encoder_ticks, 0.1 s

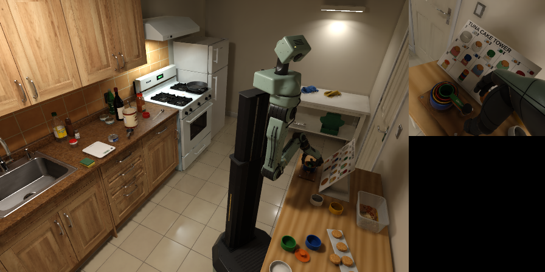R joints -106 -5 118 -28 -87 57, 44 444 999, -8 9 -99, 70 71 1, 72, tips 19 10 149, 31 101 150, 8 102 150, -13 48 80. Torso joints 821. Base. Camera 883 -957 2085, -73 44 -52, 51 86 1
847,1994,3386,1724,1059,2701,72,19,10,149,31,101,150,8,102,150,-13,48,80,821,0,0,2048

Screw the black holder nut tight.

872,1920,3500,1772,1107,2764,72,19,10,149,31,101,150,8,102,150,-13,49,80,821,0,0,2048
